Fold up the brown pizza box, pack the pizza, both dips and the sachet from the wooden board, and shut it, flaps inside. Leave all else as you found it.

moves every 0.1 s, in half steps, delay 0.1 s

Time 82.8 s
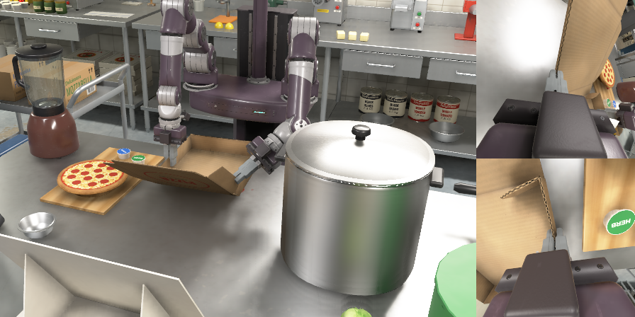C527 R450702631498600494405500530007e457581663 L501678566424550458435454561002e551592629

R505504471 L498508471
R502510488500504500540 L499514490
R501506498498502499540
R500502504498502499535
hold
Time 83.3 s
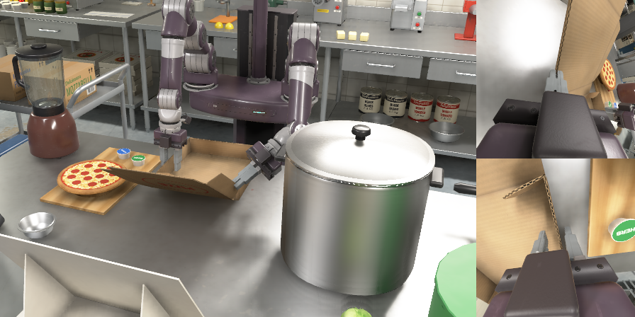C527 R451703626498600494405500532047e458583661 L501679560424550459436453561002e551596626

R501492503
R498458499 L500500500
R495422497500500500538
R482408487
R468414475497500501500
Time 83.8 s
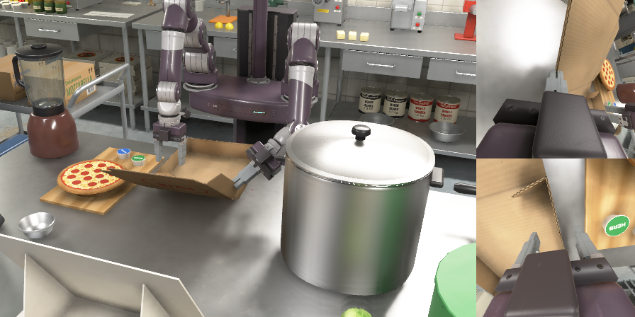C527 R451695626498600493406500533085e458578666 L501679560424550459437452561002e551596625

R462434461486498497500
R465456453473496494500
R471474454465494492500
R478486458462494490500
R481490460459494491500
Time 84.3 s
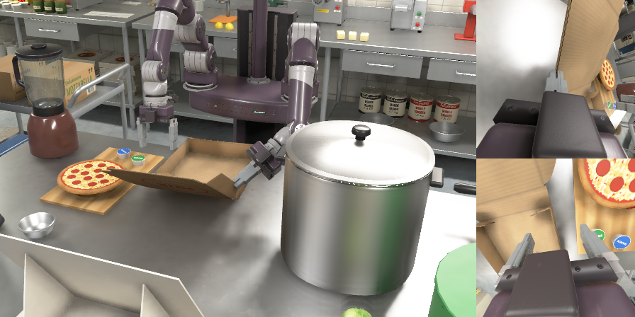C527 R442679614504596474405511529094e453572674 L501679560424550459436453561002e551596625

R481490464461496492500
R482490467463496493500
R483490465461496492500
R479488456453494490500
R473484450444494489500
